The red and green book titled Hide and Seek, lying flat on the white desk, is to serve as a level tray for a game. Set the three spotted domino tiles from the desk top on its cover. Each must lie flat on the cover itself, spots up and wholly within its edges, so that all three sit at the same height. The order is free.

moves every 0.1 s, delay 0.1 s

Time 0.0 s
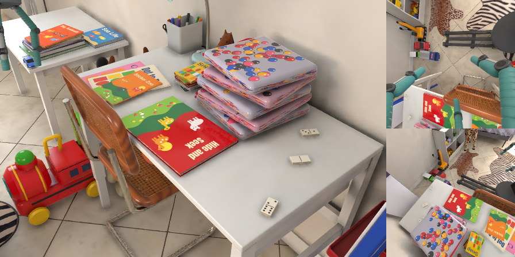C538 R398598431506591459401511508128e337546455

hold
B501499501
B505497505
B510495509
B514492514
B519488519
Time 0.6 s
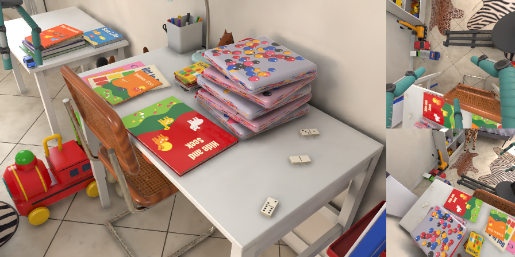C538 R400598431507591459401511507128e338546455

B523485523
B528482527
B532479531
B535475534
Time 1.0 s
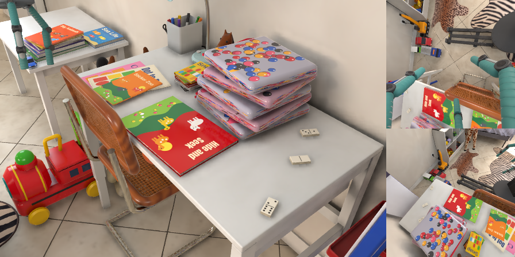C538 R408598432510591460401511500128e345546451

B538472538
B541468542
B543464544
B545460547
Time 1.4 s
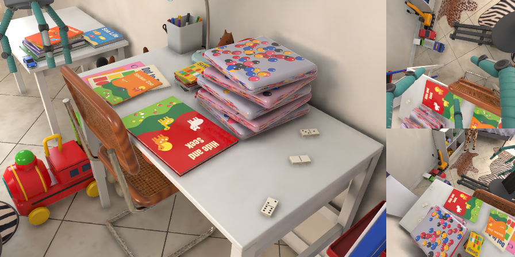C538 R421598432514591461401511489128e356546444

B546455550
B547451552
B547449552
B546445554
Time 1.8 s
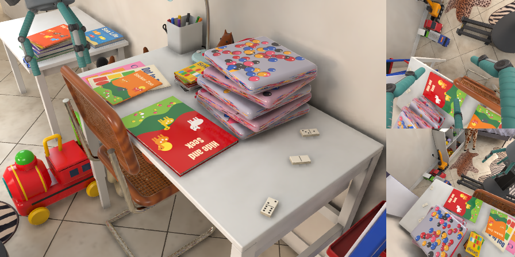C538 R435598431520591464404511474128e369546433

B544442555
B543439556
B539438555
B536437555
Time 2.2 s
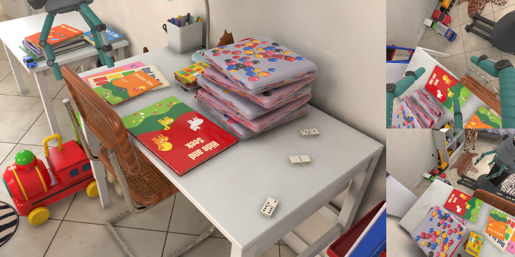C538 R448598429526591468409511459128e382546420

B534437555
B530438553
B525439551
B522440550
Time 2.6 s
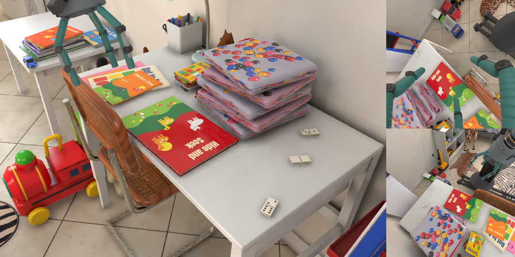C538 R457598426530591472417511445128e394546406

B519443547
B516446544
B513450542
B510454538
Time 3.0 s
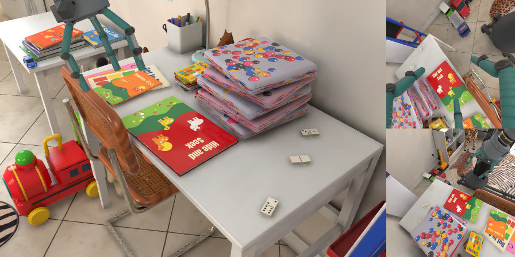C538 R461598422534591477426511433128e401546393

B508458535
B506463531
B504468527
B503473523
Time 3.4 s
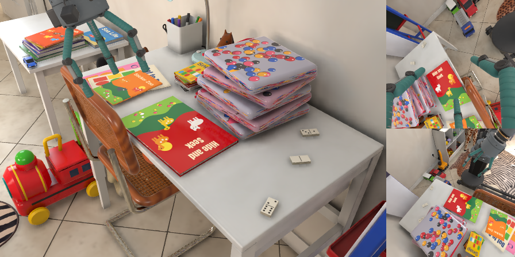C538 R463598418536591481434511426128e406546384

B502478519
B501484514
B501489509
B501495505
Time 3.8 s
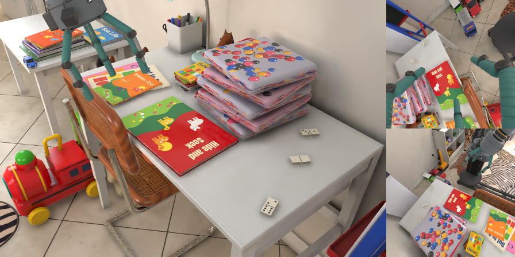C538 R462598416537591483439511422128e408546378

hold
hold
hold
hold
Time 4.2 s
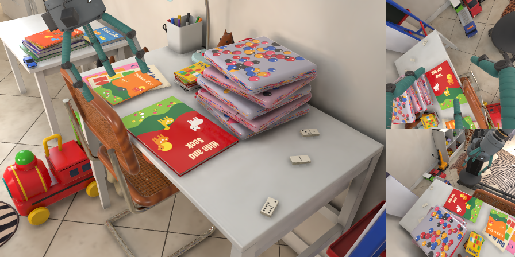C538 R462598417538591483439511421128e408546378

R500501500
R500505500e500505500
R500513500e500513500
R500521500e500519500
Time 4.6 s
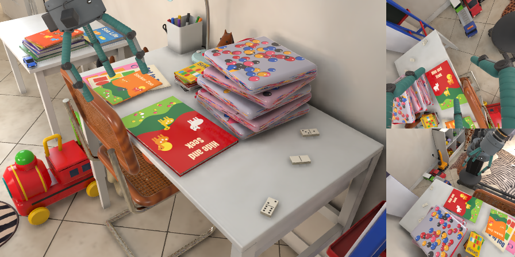C538 R462599417538591484439511421128e408547378

R500526500e499521499
R500525500e500521499
R500521500e500521499
R500521500e500521500
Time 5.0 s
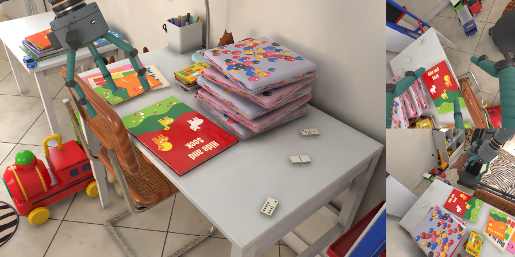C538 R462610417538591483439511421128e408555378

R500520500e500521500
R500516500e501521501
R500508500e501515502
hold
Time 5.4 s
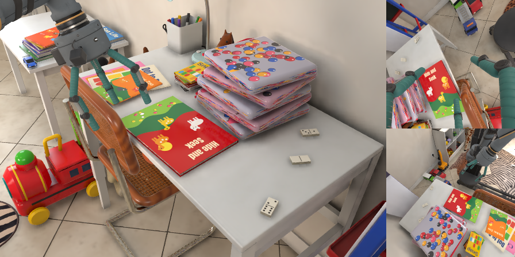C538 R462618417538591483439511421128e408565378

hold
hold
R500501500
R501501500500500500460
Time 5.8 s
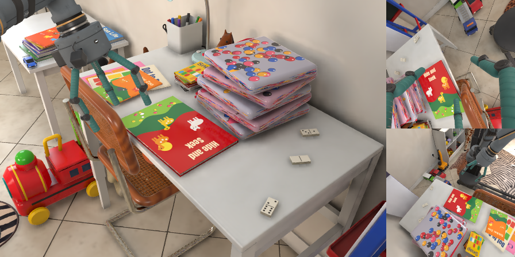C538 R462618417538591483439511421128e409566378

R509503499500497498460
R521506497499493495460
R533509496499492494460
R542511497500491494460
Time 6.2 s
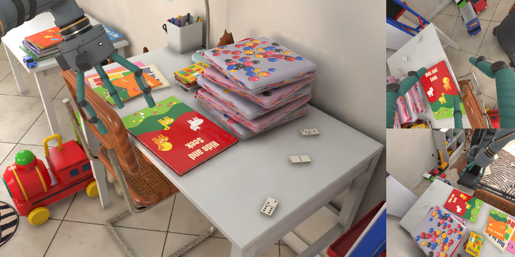C538 R467620416542590485444512418118e409566376

R549513497501491494460
R554513497501491493463
R556513499501491493500
R555514500502491493500
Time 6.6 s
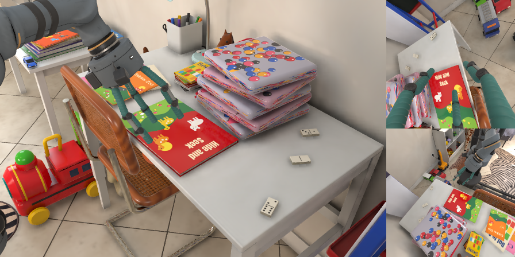C538 R487625415551585490456516412082e416566373

R556514501502491493500
R556513502502491494500
R556514503503490494500
R556514503503490493500
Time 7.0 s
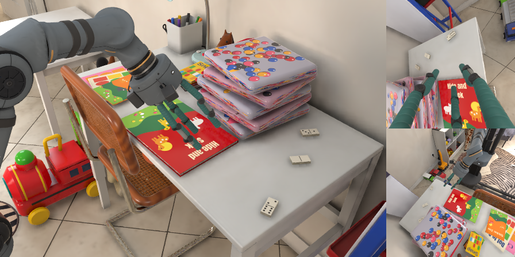C538 R511631415559581499469521407063e428569372

R556514504503491493500
R556514506504491493500
R555515506504490493500
R555515506505490494500
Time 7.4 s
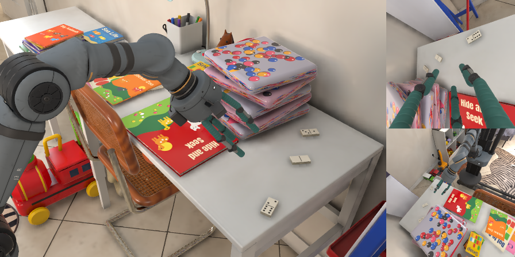C538 R534638417565575510484527405063e441575371

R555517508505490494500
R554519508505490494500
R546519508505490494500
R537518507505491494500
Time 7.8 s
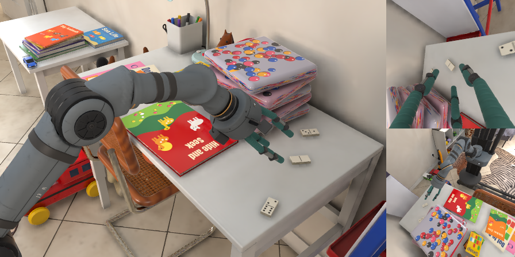C538 R557646420568569523499533405063e458587370

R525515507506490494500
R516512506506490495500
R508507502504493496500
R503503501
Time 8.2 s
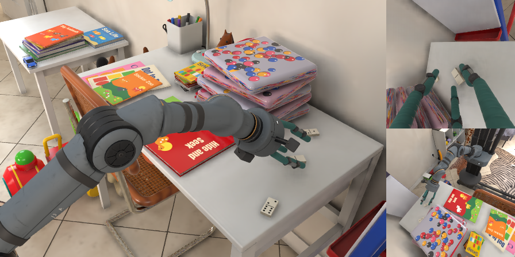C538 R569653422569562537514539409063e468596365

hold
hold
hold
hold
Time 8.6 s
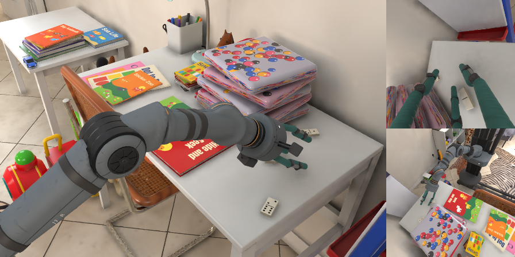C538 R570653423569560540517540410063e469597363

R490497502499501503495
R480494503497502506500
R473495504496502507500
R473502504496502507500
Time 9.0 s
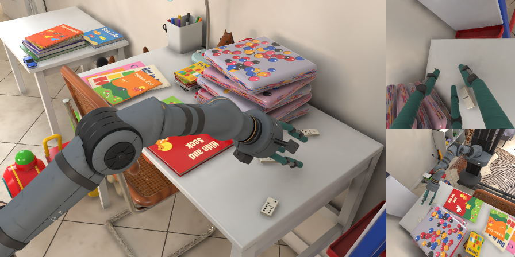C538 R566652423567564538515539409058e467594364

R479506503496502507500
R485507503496502506500
R492507502497502504500
R498504501499501502500
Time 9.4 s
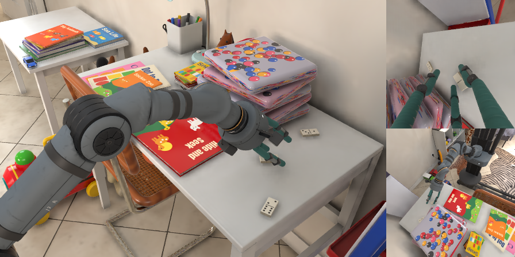C538 R556654425562572533509535407058e463591368

hold
hold
hold
hold
hold
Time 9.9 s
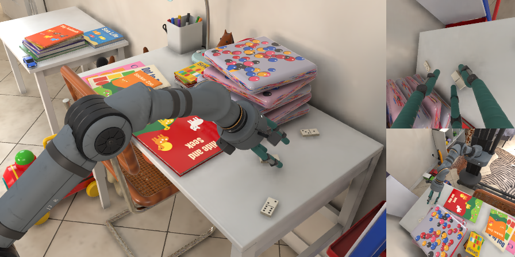C538 R556655425561573531507534406058e463592369

R495496500499500501500
R491493501499501502500
R490497503499502503500
R491505502498502503500
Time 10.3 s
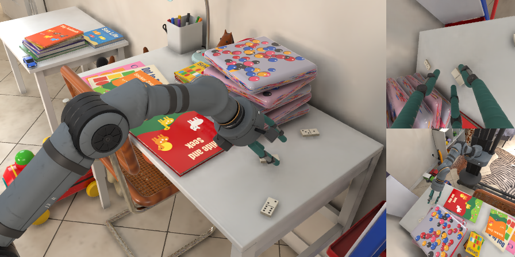C538 R553653425559575530506534406058e462591369

R495507501
R498503501
R500501500500500501500
hold
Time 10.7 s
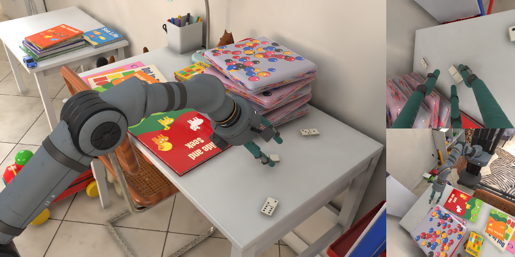C538 R551655426558576528504532405058e461591371

hold
hold
R504504501500500500489
R507508503
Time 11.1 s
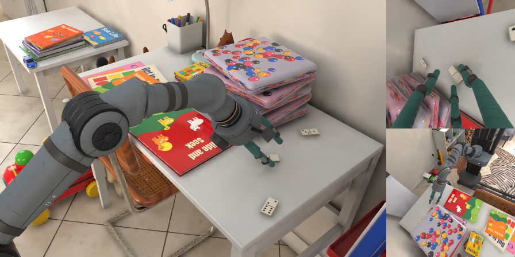C538 R552655426558577528504532405058e461591371

R507509503
R505506502500500500460
R504505501500500499460
R502505501500500499490
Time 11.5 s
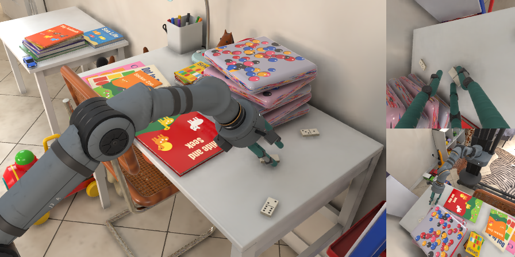C538 R554657427557577528503532405041e464595372

R502504500500500500463
hold
hold
hold
